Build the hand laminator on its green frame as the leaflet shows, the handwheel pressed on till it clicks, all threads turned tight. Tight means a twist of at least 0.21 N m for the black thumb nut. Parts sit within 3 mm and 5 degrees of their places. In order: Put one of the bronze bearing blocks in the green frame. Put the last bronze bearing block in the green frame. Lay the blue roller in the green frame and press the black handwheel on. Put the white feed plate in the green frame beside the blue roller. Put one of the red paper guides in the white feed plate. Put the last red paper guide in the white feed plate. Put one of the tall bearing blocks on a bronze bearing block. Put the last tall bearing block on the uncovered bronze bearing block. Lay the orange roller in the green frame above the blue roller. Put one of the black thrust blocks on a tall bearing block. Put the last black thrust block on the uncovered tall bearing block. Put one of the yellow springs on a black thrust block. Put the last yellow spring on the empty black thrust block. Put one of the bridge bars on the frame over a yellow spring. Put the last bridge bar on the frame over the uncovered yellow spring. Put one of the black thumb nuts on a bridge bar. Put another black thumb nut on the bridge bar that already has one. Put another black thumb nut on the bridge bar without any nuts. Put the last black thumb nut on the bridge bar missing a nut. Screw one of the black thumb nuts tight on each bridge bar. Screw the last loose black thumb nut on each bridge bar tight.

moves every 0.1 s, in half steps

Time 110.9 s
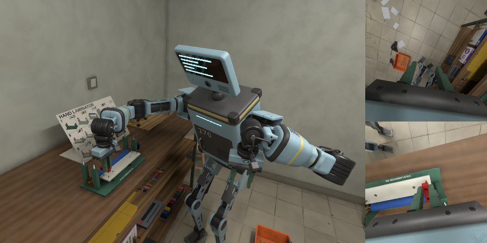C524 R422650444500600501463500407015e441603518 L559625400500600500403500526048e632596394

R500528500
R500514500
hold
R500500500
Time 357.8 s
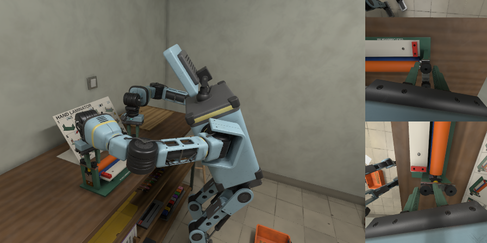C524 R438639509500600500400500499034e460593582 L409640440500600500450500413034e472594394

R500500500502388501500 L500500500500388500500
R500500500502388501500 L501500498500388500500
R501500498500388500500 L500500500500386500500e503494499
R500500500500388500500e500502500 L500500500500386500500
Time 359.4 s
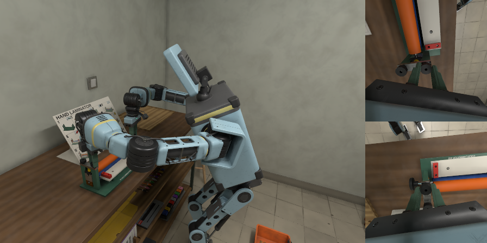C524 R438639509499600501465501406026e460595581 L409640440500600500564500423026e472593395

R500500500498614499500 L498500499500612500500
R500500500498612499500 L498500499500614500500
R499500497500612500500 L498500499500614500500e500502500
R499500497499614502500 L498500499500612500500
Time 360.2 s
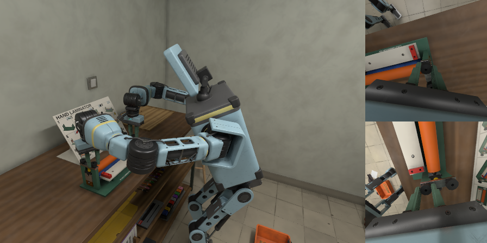C524 R438639509500600501411500545026e460592581 L409640440500600500417500444026e472594394

R496500498499614502500 L499500502500612500500e500504500
R496500498499614502500 L499500502500614500500
R495500497498614504500 L499500502499614502500e500500500
R495500497499614502500 L499500502499614502500
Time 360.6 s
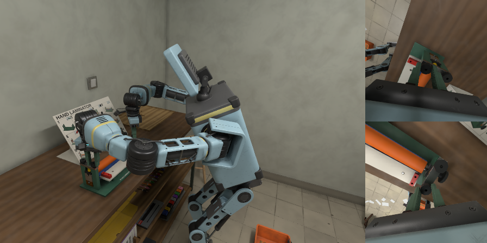C524 R438640509500600501475499597026e461590581 L409640440500600500403500524026e472595395

R494500499499614502500 L501500503500614500500
R494500499501614503500e504480500 L501500503500614500500e500498500
R496500500501614503500 L502500501500614500500
R496500500501614503500 L502500501500614500500
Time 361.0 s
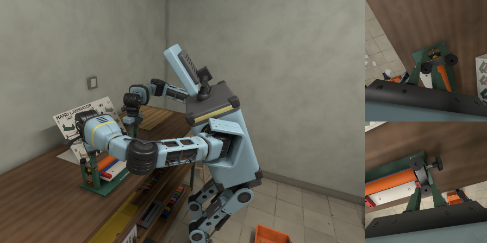C524 R438640508500600501546499589026e461586581 L409640440500600500445500583026e472595395

R495500502501614503500 L502500501500612500500
R495500502501610503500 L502500501500608500500e501500498
R495500502501590503500 L502500501500590500500
R496500503501564503500 L503500499501566498500
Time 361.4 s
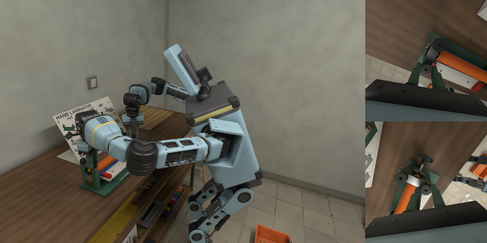C524 R438640508500600501597500526026e462584581 L409640440499600500523500597026e472596395

R496500503501536503500 L503500499501536498500
hold
hold
hold
R500500500500500500500
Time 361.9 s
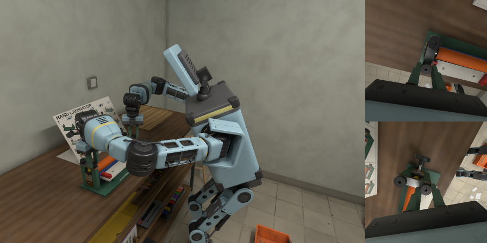C524 R438640508500600501599500516026e462583581 L409640440500600500533500594026e472597395

hold
hold
hold
R499500502499476502510 L503500499500476500510
R496500503501448503507 L503500499500450500507
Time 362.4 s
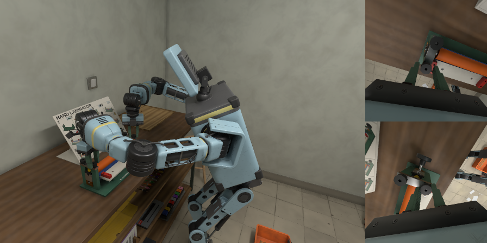C524 R438640508499600500596500527035e462584581 L409640440499600500522500597034e472597394

R496500503502420501500 L500500500500420500500
R500500500500400500500 L500502500501398498500e499496502
R500500500500390500500 L500502500501390498500
R500500500500388500500 L500498500500388500500
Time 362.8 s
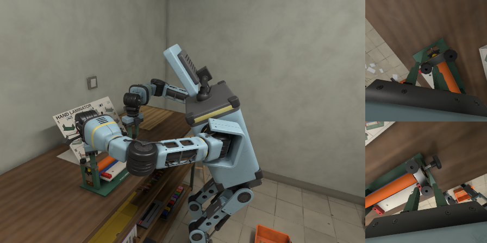C524 R438640509499600501553500585033e461587582 L409640440500600500451500587033e472596395

R500500500500388500500 L500500500500388500500e500498500
R500500500502388501500 L500500500500388500500
R500500500502388501500 L500500500500388500500e504494497
R500500500500386500500 L500500500500386500500
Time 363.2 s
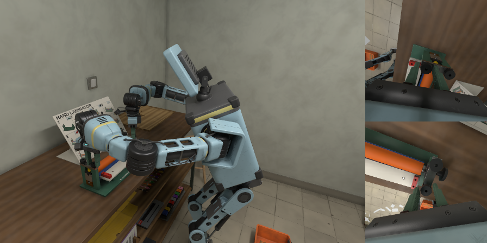C524 R438640508499600501472499596033e461590581 L409640440500600500402500522033e472596394

R500500500500386500500 L500500500500386500500
R500500500500388500500e500506500 L499500502500388500500e500496500
R500500500500388500500 L500500500500388500500
R500500500502388501500 L500498500500388500500
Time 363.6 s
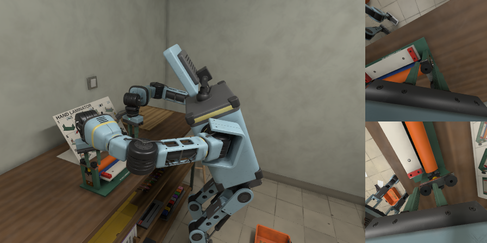C524 R438639509499600500410499544033e460592582 L409640440500600500419500442033e472595395

R500500500502388501500 L500500500500388500500e503492499
R500500500500388500500 L500500500500388500500
R500500500501388498500 L500500500500386500500
R500502500501386498500 L500502500500386500500
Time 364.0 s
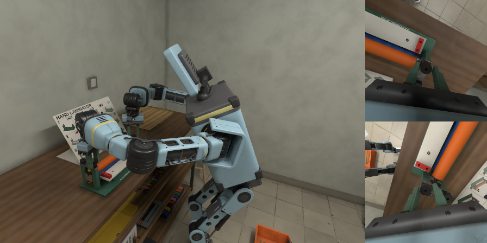C524 R438640509499600501404500473033e460594581 L409640440500600500479500402033e472594395

R500500500500386500500 L500500500500388500500e503492499
R500500500500388500500 L500500500500388500500
R500498500502388501500 L502500501500388500500
R500500500502388501500 L500500500502388501500
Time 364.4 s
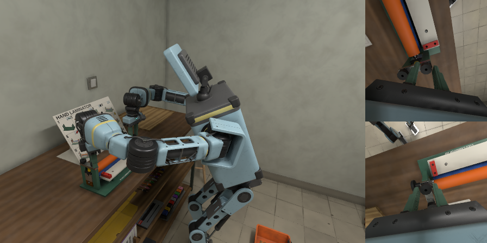C524 R438639509499600501466501406033e460596581 L409640440500600500566500425033e472594395

R501500498500388500500 L500500500502388501500e501496498
R500502500500390500500e499504502 L500500500500390500500
R500500500500410500500 L500500500500410500500
R500498500500440500467 L500498500500440500467
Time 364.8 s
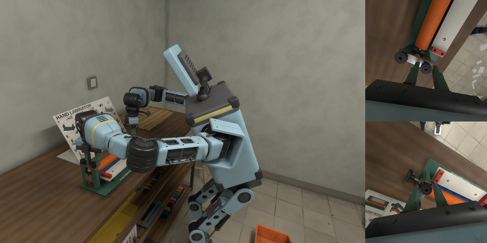C524 R438639509499600500536501407033e460597581 L409640440500600500599500487033e472593394

R500500500500488500500 L500500500500488500500
R500502500500536500500 L500500500500536500500e499496502
R500502500500576500500 L500500500500576500500
R500502500500600500500 L500500500500600500500
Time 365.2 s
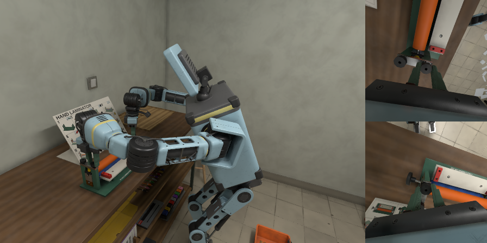C524 R438639509499600500504500400026e460597581 L409640440500600500590500455026e472593394

R500502500500612500500 L500502500500612500500e501504498
R500502500500614500500 L500502500500614500500
R500502500498612499500e502486501 L500500500500612500500
R501502498498612499500 L500500500500612500500
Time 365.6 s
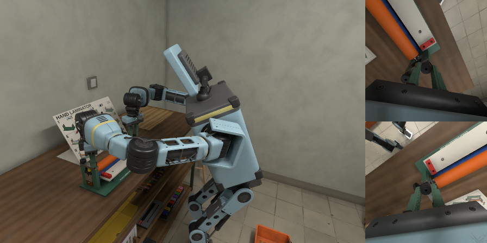C524 R438639509499600501428500430026e460595581 L409640440500600500527500404026e472594394

R499502497500612500500 L500500500500612500500
R499502497499612502500 L500500500500614500500e500498500
R499502497497614501500 L500500500500614500500
R499502497497614501500 L500502500500612500500
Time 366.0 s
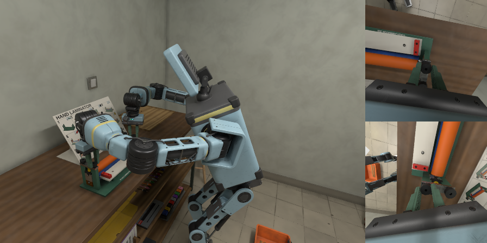C524 R438639509500600501400500507026e460593581 L409640440500600500446500416026e472594395

R497502496499612502500 L500500500500612500500
R496502498499612502500 L500500500500614500500e500500500
R496502498499614502500 L500500500500614500500
R496502498499614502500e503482499 L500500500500612500500
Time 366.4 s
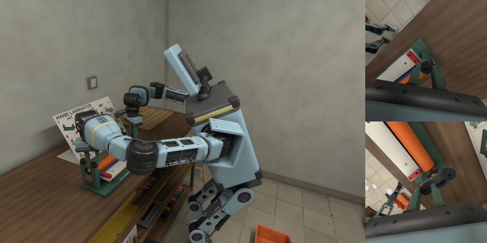C524 R438640509500600501438499579026e460592581 L409640440500600500401500484026e472595395

R496502498499612502500 L500500500500612500500
R496502498499612502500 L500502500500612500500e500498500
R494502499499614502500 L500500500500612500500
R496502500499614502500 L500500500500614500500
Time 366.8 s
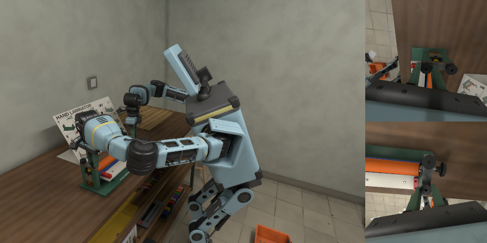C524 R438640508500600501517499598026e461589582 L409640440500600500422500562026e472596395

R496502500501612503500 L500500500500614500500
R496502500501612503500 L500500500500612500500e500498500
R495502502499614502500 L500500500500612500500
R495502502499610502500 L500502500500608500500
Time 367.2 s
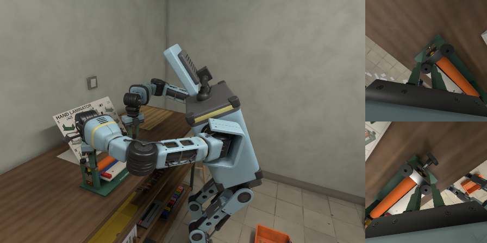C524 R438640508500600501585500553026e462586581 L409640440500600500493500600026e472596395

R496502503499590502500 L500500500500590500500
R496502503499564502500 L500500500500566500500
R496502503500536500500 L500500500500536500500
hold
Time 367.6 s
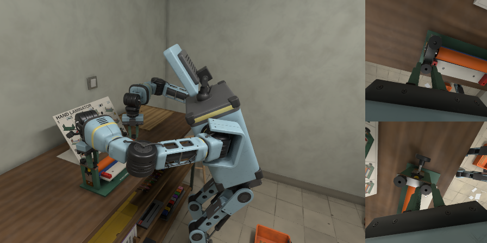C524 R438640508500600500599500516026e462585581 L409640440500600500533500594026e471598395

hold
R500500500
hold
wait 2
R497500501500476500510 L500500500500476500510
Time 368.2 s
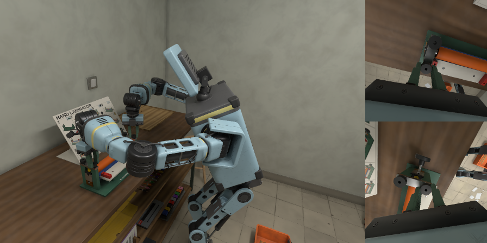C524 R438640508500600501598500518027e462585581 L409640440500600500532500595026e471598395

R496500503502448501508 L500500500500450500508
R499502502502420501500 L500500500500422500500
R500502500500400500500 L500502500500400500500e500498500
R500500500500390500500 L500502500500390500500
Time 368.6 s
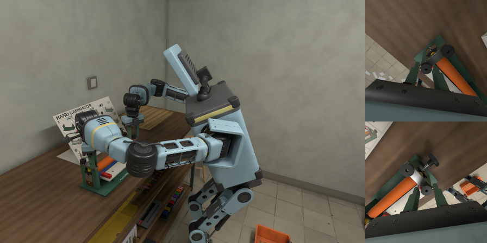C524 R438640508500600501569500572034e461587581 L409640440500600500470500595034e471598395

R500498500500388500500 L500500500500386500500
R500500500500388500500 L500500500500386500500e504496497
R500502500500388500500 L500500500500388500500
R500500500500388500500 L500498500500388500500
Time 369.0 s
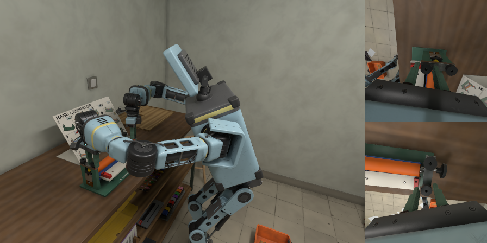C524 R438640508500600500493499600034e461590582 L409640440500600500409500542034e472597395

R500500500502386501500 L500500500500386500500e504496497
R500500500502386501500 L500500500500386500500
R500500500500388500500 L500500500500388500500
R500500500500388500500e499508502 L500500500500388500500
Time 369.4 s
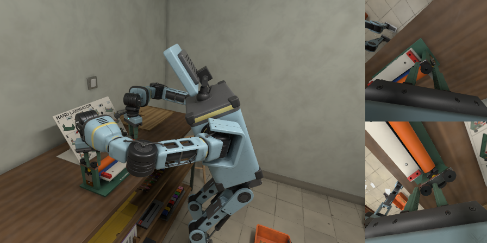C524 R438640508499600501421499561034e460593581 L409640440500600500408500460034e472597395

R499500502500388500500 L500500500500388500500e500494500
R500500500500388500500 L500500500500388500500
R500500500500388500500 L500500500500388500500
R500500500502386501500 L500500500500388500500e499496502
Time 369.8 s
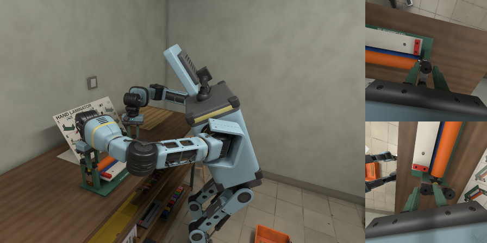C524 R438640509499600500402499482034e460595582 L409640440500600500468500405034e472597395

R500502500502386501500 L500500500500386500500
R500500500500388500500 L500500500502386501500
R500500500501388498500 L500502500502388501500e501496498
R500500500502388501500 L500500500500388500500
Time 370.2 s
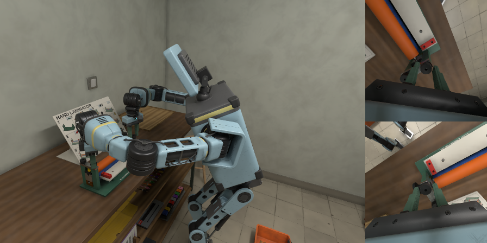C524 R438640509499600501447500415034e460596581 L409640440500600500549500413034e472596394

R501502498502388501500e500500500 L500498500500388500500
R500500500500388500500 L500500500500388500500
R500500500501392498500 L500500500500390500500e503492499
R500500500501410498500 L500500500500410500500
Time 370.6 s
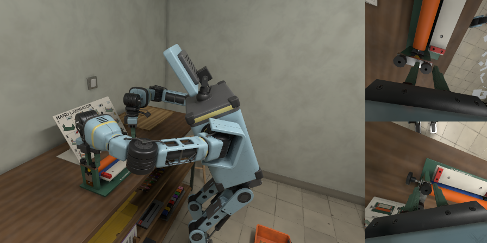C524 R438640509500600501525501403034e460597581 L409640440500600500597500476034e472595395

R500500500500438500466 L500498500502440501466
R500500500500488500500 L500502500500488500500
R500500500500536500500 L500502500500536500500
R499500502500576500500 L500502500500576500500
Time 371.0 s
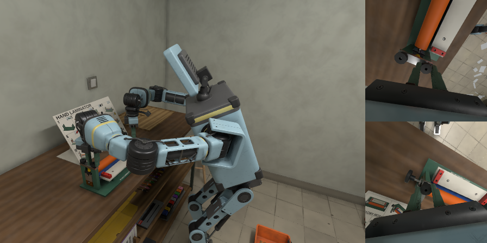C524 R438640508500600500523500403026e460598581 L409640440500600500596500473026e472595394

R500500500500600500500 L500502500500602500500
R500500500500612500500 L500502500500612500500e500500500
R500500500500614500500 L500502500500612500500
R500500500500612500500 L500502500500612500500
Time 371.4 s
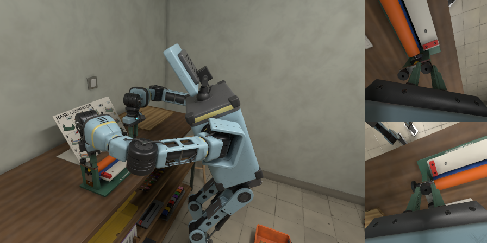C524 R438640509499600501444500417026e460597581 L409640440500600500546500411026e472596394

R500500500500612500500e502488501 L500502500500614500500e501502498
R499500497500612500500 L500502500500614500500
R499500497500612500500 L500502500500612500500
R499500497499614502500 L500502500500612500500e500502500
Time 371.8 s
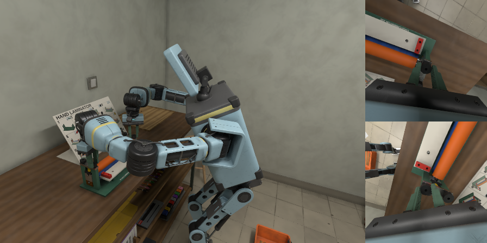C524 R438640509500600501401500485026e460595581 L409640440500600501465501406026e472597394

R499500497499614502500 L500502500499612502500
R496500498499612502500 L500502500499614502500
R496500498499612502500 L500502500499614502500e497502501
R496500498499614502500e502488501 L500502500498612499500
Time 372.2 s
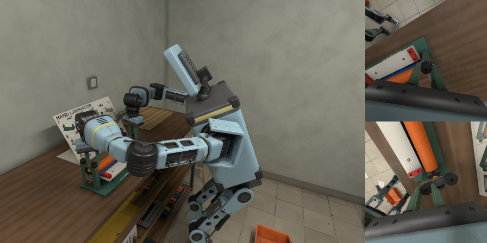C524 R438640509500600501423499564026e460593581 L409640440500600501407500463026e472597394

R496500498499614502500 L500502500497612501500
R496500498499612502500 L500502500500614500500
R496500498499612502500 L500502500500614500500e500498500
R496500500499614502500 L500502500500612500500
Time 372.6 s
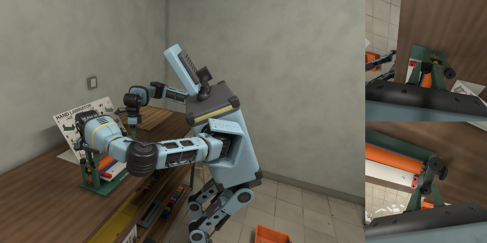C524 R438640509500600501495499600026e461591581 L409640440500600500410500544026e472597395

R496500500499614502500e504482502 L500502500500612500500
R496500500499614502500 L500502500500614500500
R496500500499614502500 L500502500500614500500
R495500502499612502500 L500502500500612500500e501498498
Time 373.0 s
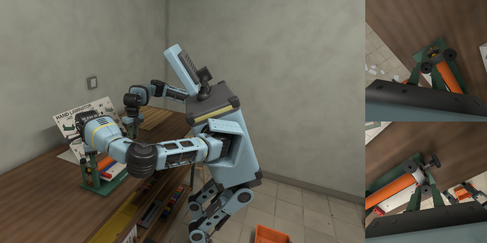C524 R438640508500600501571499570026e461588581 L409640440500600500473500596026e471598395

R495500502501608503500 L500502500500608500500
R495500502501590503500 L500502500500590500500
R496500503501566503500 L500502500500566500500
R496500503501536503500 L500502500500536500500
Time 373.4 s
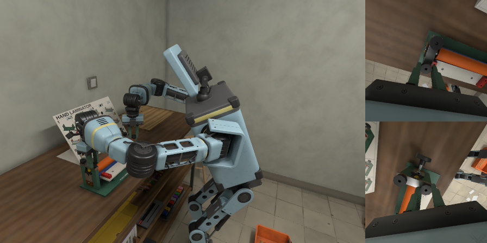C524 R438640508500600500598500518026e461586581 L409640440500600501531499595026e471598395

hold
hold
R496500503501478503510 L500502500498478499510
R496500503501454503508 L500502500498452499508
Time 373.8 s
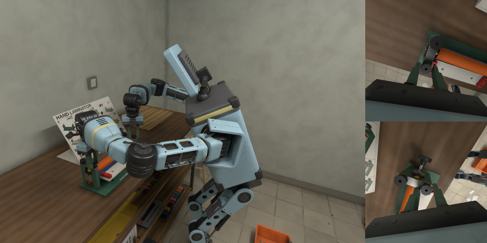C524 R438640508500600501596500527036e462586581 L409641440500600500523500597036e471598395

R499500502501426503500 L500500500499426502500e500494500
R500500500500406500500 L500498500499408502500
R500498500500398500500 L500498500500398500500
R500502500502396501500 L500502500500396500500e500498500
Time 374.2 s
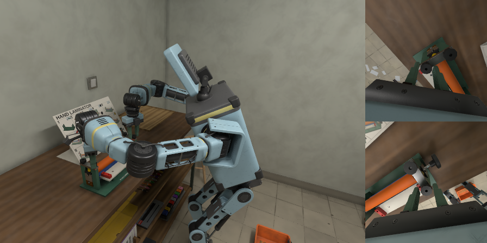C524 R438640509499600501558500582034e461588582 L409641440500600500456500590034e471598395

R500500500502396501500 L500500500500396500500
R500500500500396500500e499506502 L500498500502396501500
R500500500500396500500 L500500500500396500500e504496497
R500500500500396500500 L500500500500396500500
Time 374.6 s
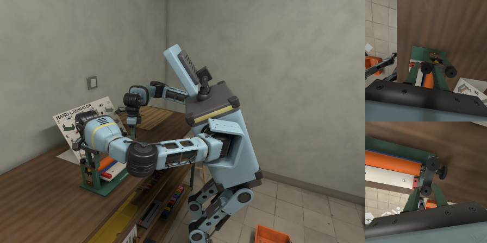C524 R438640509499600501494499600034e461590582 L409641440500600500410500543034e472597394

R500500500500396500500 L500498500500396500500
R500500500500396500500 L500500500500396500500e499494502
R500500500502396501500 L500500500500396500500
R500500500502396501500 L500500500500396500500
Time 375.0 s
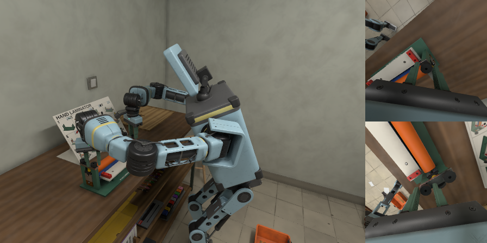C524 R438640509499600501426499567034e460592582 L409640440500600500406500467034e472596395

R500502500500396500500 L501502498500396500500
R500500500500396500500 L500500500500396500500e500496500
R500500500500398500500 L500500500500396500500
R500500500501398498500 L500500500500396500500
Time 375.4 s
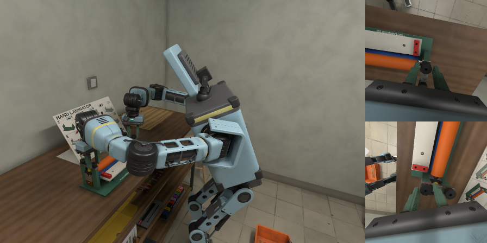C524 R438640509499600500401499487034e460595582 L409640440500600500464500407034e472596394

R500500500502396501500 L500500500502396501500e501498498
R500500500502396501500 L500500500500398500500
R500500500500396500500 L500500500500396500500
R500500500500396500500e500500500 L499500502500396500500e502492501
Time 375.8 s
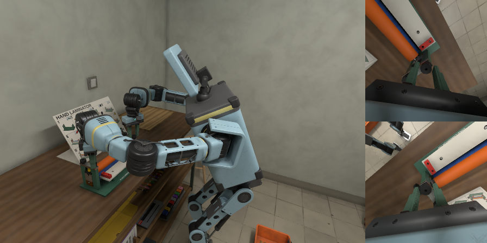C524 R438640509499600500438500421034e460597581 L409641440500600500540500408034e472596395

R500500500500396500500 L500500500500396500500
R500500500500396500500 L500498500502396501500
R500502500503396499500 L500502500502396501500
R500500500502400501500 L500500500500400500500e500498500
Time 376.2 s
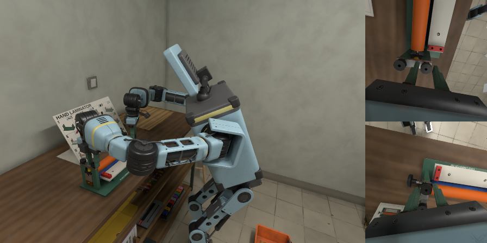C524 R438640509499600501511501401034e460597581 L409640440500600500592500462034e472596394

R500500500500418500500 L500500500500418500500
R500500500500444500466 L500500500500444500466
R500500500500490500500 L500500500500488500500
R500500500500534500500 L500500500500532500500
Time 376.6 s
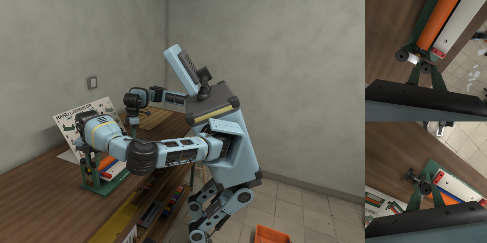C524 R438640508499600500536500407026e460598581 L409640440500600500599500487027e472595394

R499500502500574500500 L500500500500568500500e500498500
R500500500500598500500 L500500500500590500500
R500500500500606500500e502488501 L500500500500600500500
R500500500500608500500 L500500500500600500500
